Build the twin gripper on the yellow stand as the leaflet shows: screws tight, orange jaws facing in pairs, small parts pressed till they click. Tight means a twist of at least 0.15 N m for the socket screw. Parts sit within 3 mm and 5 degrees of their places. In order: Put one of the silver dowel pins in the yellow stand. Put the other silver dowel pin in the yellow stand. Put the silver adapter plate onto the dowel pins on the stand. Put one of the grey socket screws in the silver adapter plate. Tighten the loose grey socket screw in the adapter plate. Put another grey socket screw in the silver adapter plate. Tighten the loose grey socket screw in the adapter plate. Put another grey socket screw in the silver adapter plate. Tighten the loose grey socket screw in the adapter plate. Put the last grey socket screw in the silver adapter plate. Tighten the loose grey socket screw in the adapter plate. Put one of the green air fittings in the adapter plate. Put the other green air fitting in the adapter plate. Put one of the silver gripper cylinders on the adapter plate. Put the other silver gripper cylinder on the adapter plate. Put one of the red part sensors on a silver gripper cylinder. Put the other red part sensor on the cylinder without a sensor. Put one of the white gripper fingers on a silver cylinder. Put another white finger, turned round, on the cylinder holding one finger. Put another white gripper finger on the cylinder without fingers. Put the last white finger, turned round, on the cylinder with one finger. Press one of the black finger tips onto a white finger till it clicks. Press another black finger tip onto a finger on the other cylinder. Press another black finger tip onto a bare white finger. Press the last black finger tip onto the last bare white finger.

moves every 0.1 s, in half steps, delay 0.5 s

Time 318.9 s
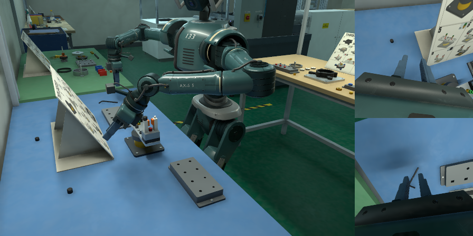C525 R420614603500600500542500409023e450555672 L442603439436577501500499600032e552553430

L477550473498486499500e460520514
L491542490
L499524498
hold
hold
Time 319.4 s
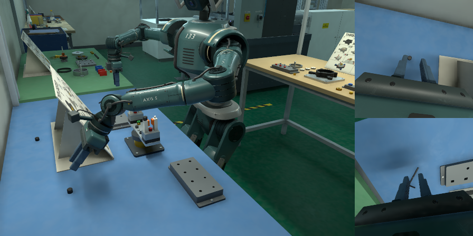C525 R420614603500600500542500409023e450554672 L421617419443579478462498593032e527558433

L500500500
hold
hold
L498510501
L496522501
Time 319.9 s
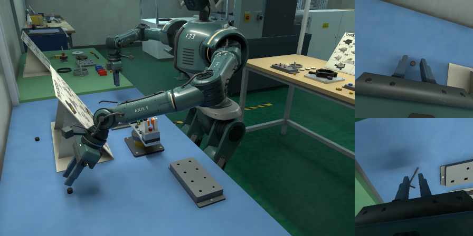C525 R420613603500600500542500409023e450555672 L418625415445579474457499590032e521561435

L494532502
L494536502
L496534501
L500526500500500500468
L500514500
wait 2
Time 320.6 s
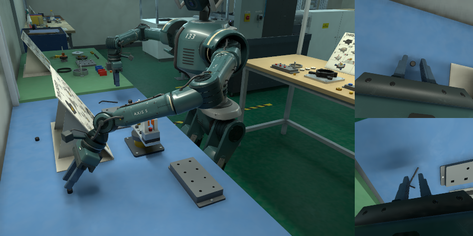C525 R420613603500600500542500409023e450555672 L417629415445579474457499590032e520563436

hold
hold
L502498499
L502494499
L500488500
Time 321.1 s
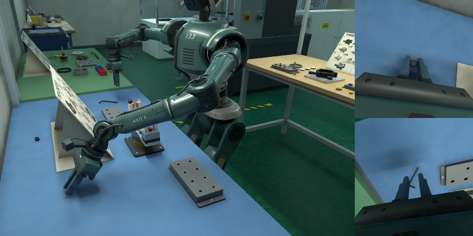C525 R420613603500600500542500409023e450555672 L417635416444579474457499590016e518566437

L503478503500502500500
L510464512500506500500
L527450527500518500500
L544442541500528500500e564464477
L558438556500538500500e577460477
L568442567502546499500
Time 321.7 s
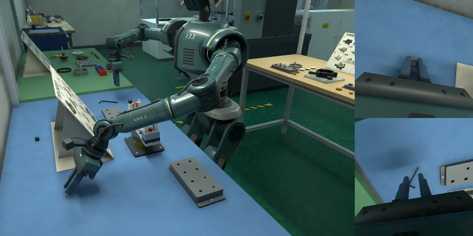C525 R420614603500600500542500409023e450555672 L417634415445579474457499590015e519565436

L574446572502548499500
L577444575500550500500
L577444575500550500500
L576446573502550499500
L577446575502550499500
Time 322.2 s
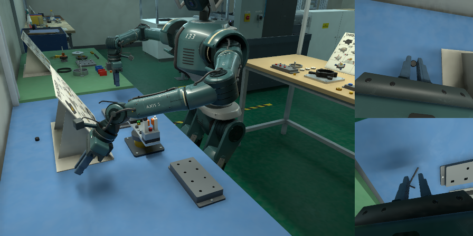C525 R420614603500600500542500409023e450555672 L426620424440579485475500597015e532558432

L579444575502550499500
L578444573501550498500
L580446572500550500500
L578452571500548500500
L572462566502544499500
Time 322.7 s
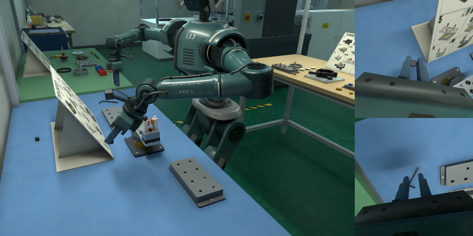C525 R420614603500600500542500409023e450555672 L447605444439578513520500598015e555553430

L557486552502536499500
L539508534502526499500
L522524518501514498500
L508530506
L501520502
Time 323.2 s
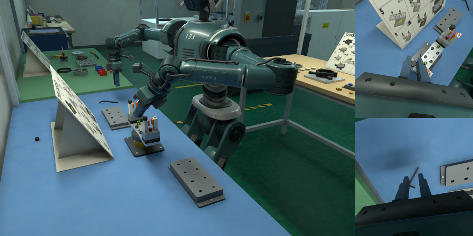C525 R420614603500600500542500409023e450555672 L469590463451579537561500579015e571552434

hold
hold
hold
L503504497
L505510496
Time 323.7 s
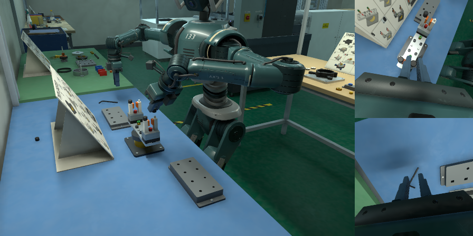C525 R420614603500600500542500409023e450555672 L478592471460578547576499565015e575552435

L503518497
L502522499
L498522501498500499500
L499524502
L499522502
L501512502
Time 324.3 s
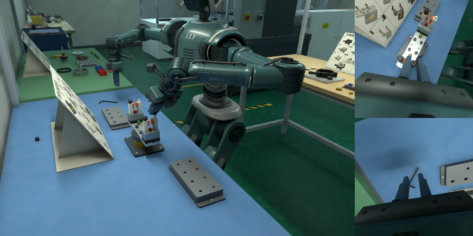C525 R420614603500600500542500409023e450555672 L479594471460578547576499566015e576552436

L502504499
L501496498
L501494498
L500494500
hold
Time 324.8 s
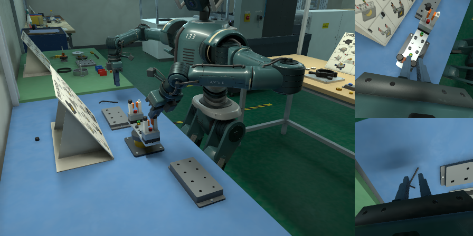C525 R420613603500600500542500409023e450555672 L479597471460579547576500566015e575552436

hold
L500506500
L500510500500500500515
L500508500500500500508
hold
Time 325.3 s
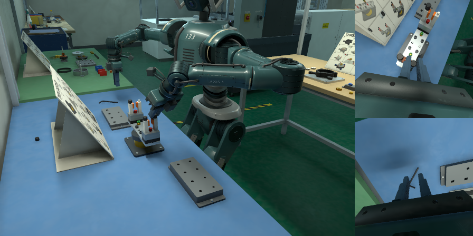C525 R420614603500600500542500409023e450555672 L479597471460579547576499566015e575552436

hold
L500498500
L500492500
L500486500
L500480500
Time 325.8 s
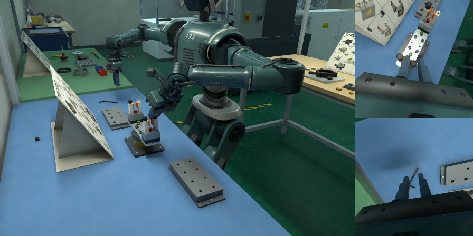C525 R420613603500600500542500409023e450555672 L479598471460579547576499565025e575552435

L501476498
L505478490494500495500
L510486478488500489500
L517506459477500480500
L523526445469500474500
